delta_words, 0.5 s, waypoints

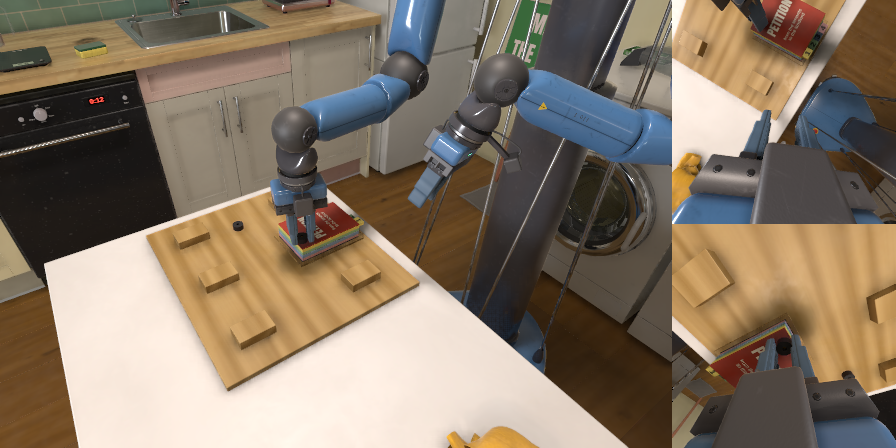R -70 547 663, 0 100 0, -96 0 -28, 22. L 152 438 641, -39 92 4, 57 21 79, 37. Base. Camera 612, 0 62 79, 100 1 0

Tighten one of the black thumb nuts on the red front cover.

R right 0 cw 67 close 22 L right 0 B500500500
